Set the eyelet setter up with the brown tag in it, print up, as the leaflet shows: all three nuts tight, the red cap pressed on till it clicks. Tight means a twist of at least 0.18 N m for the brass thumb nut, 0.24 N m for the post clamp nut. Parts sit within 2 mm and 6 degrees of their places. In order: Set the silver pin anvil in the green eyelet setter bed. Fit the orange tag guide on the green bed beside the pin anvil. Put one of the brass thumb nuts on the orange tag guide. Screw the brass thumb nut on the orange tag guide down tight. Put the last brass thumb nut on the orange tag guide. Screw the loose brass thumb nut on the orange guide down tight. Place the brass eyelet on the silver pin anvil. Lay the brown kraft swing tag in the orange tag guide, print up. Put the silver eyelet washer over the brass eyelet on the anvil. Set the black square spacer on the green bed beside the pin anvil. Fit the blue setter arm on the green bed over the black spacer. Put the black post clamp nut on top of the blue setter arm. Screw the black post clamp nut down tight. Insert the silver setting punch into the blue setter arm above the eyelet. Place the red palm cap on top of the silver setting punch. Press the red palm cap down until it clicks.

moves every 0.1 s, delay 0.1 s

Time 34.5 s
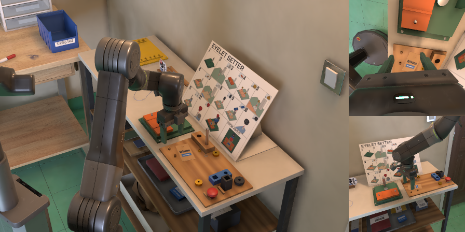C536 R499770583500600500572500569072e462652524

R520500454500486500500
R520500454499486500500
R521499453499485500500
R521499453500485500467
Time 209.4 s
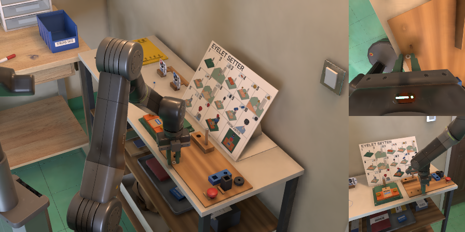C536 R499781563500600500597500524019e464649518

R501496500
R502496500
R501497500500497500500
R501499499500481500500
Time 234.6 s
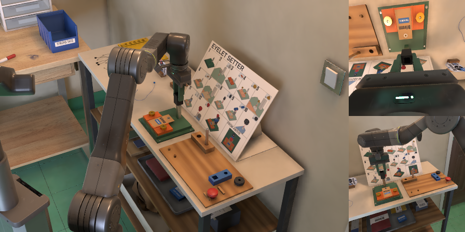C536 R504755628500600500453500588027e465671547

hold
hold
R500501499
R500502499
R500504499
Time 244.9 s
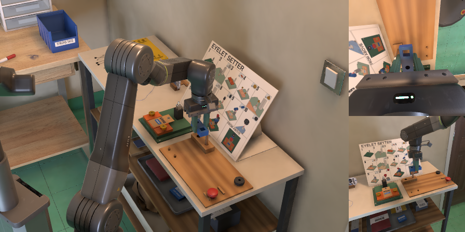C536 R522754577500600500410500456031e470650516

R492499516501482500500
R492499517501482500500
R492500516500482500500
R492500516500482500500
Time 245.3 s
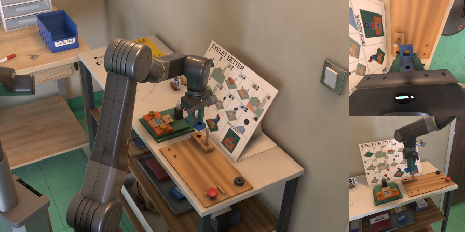C536 R518754585500600500426500433031e469651520

R492499516500482500500
R492499516500482500500
R492499516501482500500
R492498516501482500500
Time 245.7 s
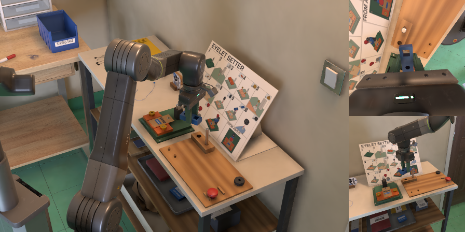C536 R515754593500600499448500415031e468654524

R491499516500482500500
R492500516500482500500
R492499516500482500500
R492499516501482500500
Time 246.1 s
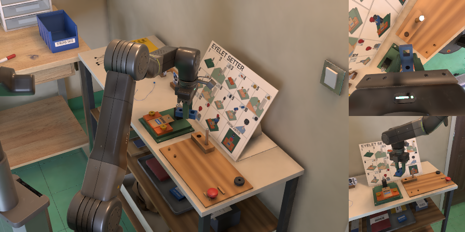C536 R511754600500600500473500404031e467656529

R492499516501482500500
R492499515500482500500
R492499516500482500500
R492499516500482500500
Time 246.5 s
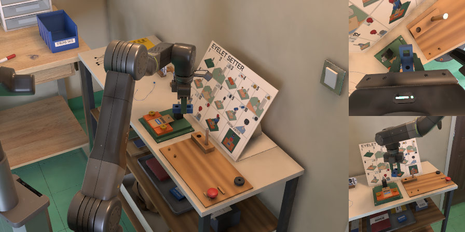C536 R508754608500600500501500400031e466659533

R492499516501482500500
R492500516501482500500
R491501518500482500500
R489503522500484500500
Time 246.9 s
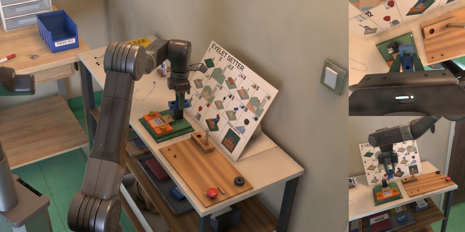C536 R504754615500600501529500404031e465662538

R489506524500486500500
R492510517501492500500
R496512507501497500500
R499507501
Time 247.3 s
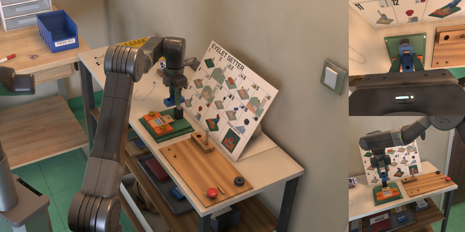C536 R500758625500600500547500412031e463668545

hold
hold
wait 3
R501499498
hold
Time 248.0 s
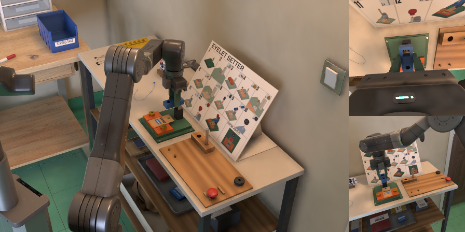C536 R500760626500600501548500412031e463669546

hold
R500498498
hold
R500499498
R500501499
R500502499
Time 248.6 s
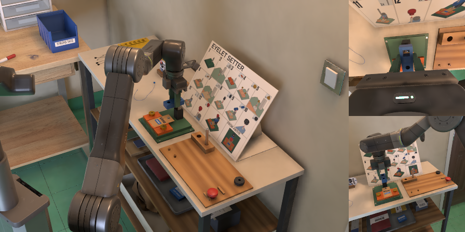C536 R500760625500600501548500412031e464669545

R500503499
R500506498
R500509498
R500509499
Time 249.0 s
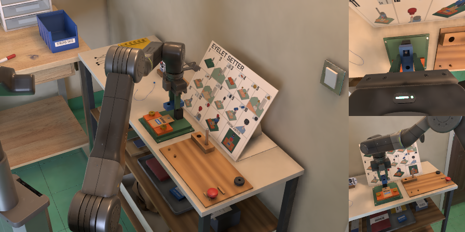C536 R500763625500600501548501412031e464670546

R500508499
R500505499
R500501498500500500500
hold
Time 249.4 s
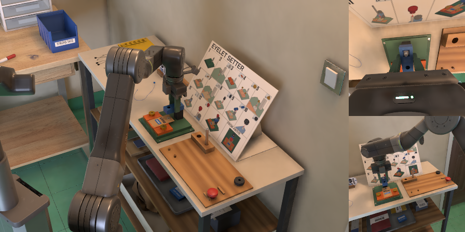C536 R500766625500600501548500412031e464671547

hold
R500499499500500500510
R500499499500500500508
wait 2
R501497499
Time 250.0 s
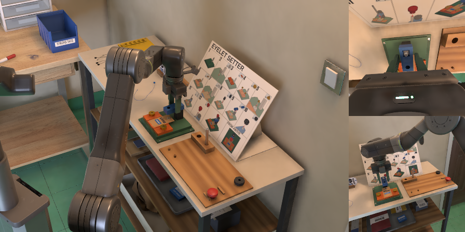C536 R500766625501600500548500412041e464671547

R500489498
R500480498
R502476496
R505479491500501500508
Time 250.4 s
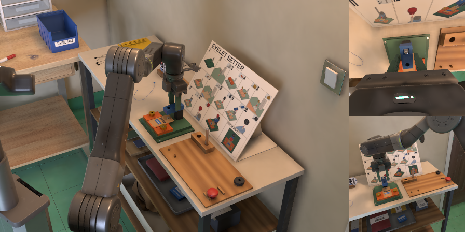C536 R500762625501600501548500412039e464670546

R512484479500503500500
R520490467500507500500
R526494459500511500500
R528497455500514500500
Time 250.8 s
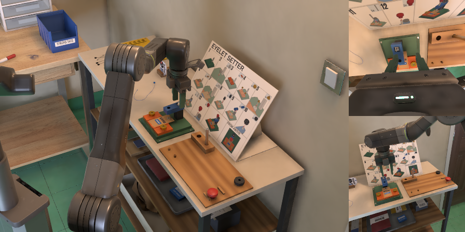C536 R505755617501600501543500410047e465664539

R528499453500516500500
R528499453500516500500
R528499453499516500500
R528499453499516500500
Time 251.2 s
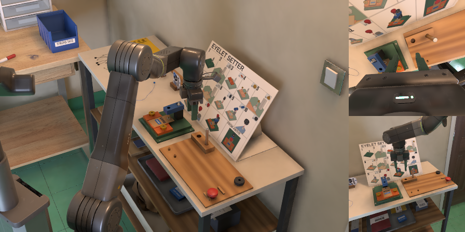C536 R518754597501600501521501402047e470656527

R529499453500516500500
R529499453500515500500
R528499453500515500500
R528499454500516500500
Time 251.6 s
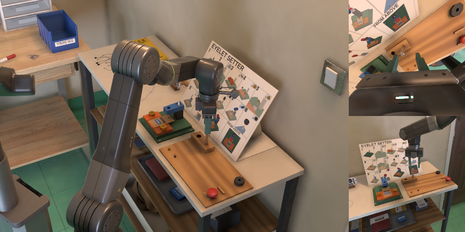C536 R530754577500600500497500400047e474651517

R528499454499516500500
R528500454499516500500
R527501454500516500500
R526504456500515500500
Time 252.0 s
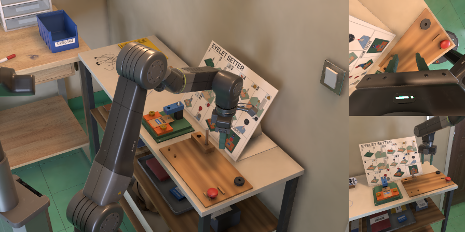C536 R543754557500600500473500404047e479649508

R523510462499513499500
R518518470499510499500
R511527480500507500500
R506532488500504500500
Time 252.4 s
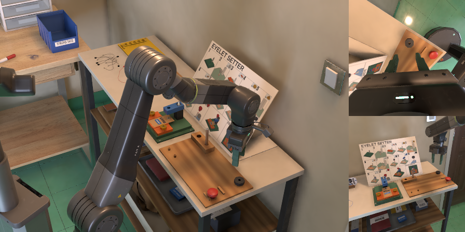C536 R554759540500600500454500411047e485650503

R502529495
R500522498
R499512499
R498503500500501500500
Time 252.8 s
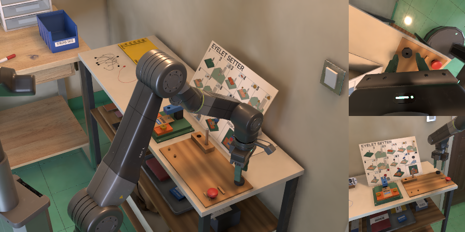C536 R556772537500600500451500413047e491654506

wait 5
R499499500
hold
hold
R498508500
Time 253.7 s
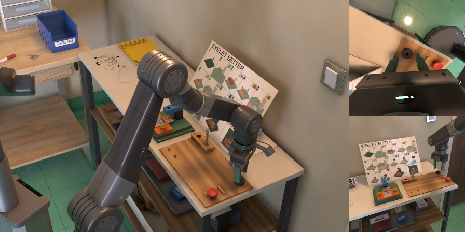C536 R555773537500600500450500413047e491654507

R498516500
R498516500
R499511500
R499506500
